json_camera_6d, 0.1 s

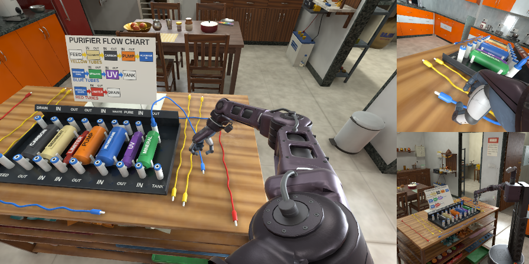R 15 90 714, 6 92 39, -100 8 -5, 15, tips 14 20 91, 14 59 91, 6 36 62, -9 34 55, -18 33 50. Base. Head -41 46. Camera 615, 0 -70 -72
{"arm": {"position": [0.015, 0.090, 0.714], "rotation": [0.078, 0.382, -0.921, -0.995, 0.083, -0.050], "gripper": 0.015, "thumb": [0.014, 0.020, 0.091], "index": [0.014, 0.059, 0.091], "middle": [0.006, 0.036, 0.062], "ring": [-0.009, 0.034, 0.055], "little": [-0.018, 0.033, 0.050]}, "base": [0.000, 0.000, 0.000], "head": [-0.710, 0.798]}

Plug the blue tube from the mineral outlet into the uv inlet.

{"arm": {"position": [0.015, 0.091, 0.714], "rotation": [0.078, 0.382, -0.921, -0.995, 0.083, -0.050], "gripper": 0.015, "thumb": [0.014, 0.019, 0.090], "index": [0.014, 0.059, 0.091], "middle": [0.006, 0.036, 0.062], "ring": [-0.009, 0.034, 0.055], "little": [-0.018, 0.033, 0.050]}, "base": [0.000, 0.000, 0.000], "head": [-0.710, 0.798]}
